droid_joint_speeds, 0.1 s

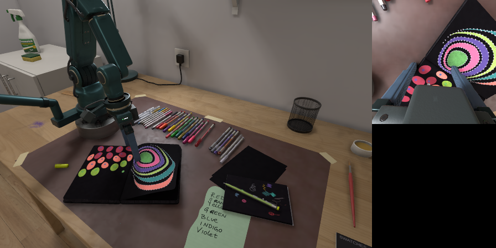R joints 1 17 137 4 22 -70, 212 -39 21, 9 2 -100, 90 -42 7, 75. Camera 626 -341 434, -48 68 -56, 82 57 -2

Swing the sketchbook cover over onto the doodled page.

[-0.21, 0.18, -0.35, -0.38, 0.53, 0.54, 0.13]
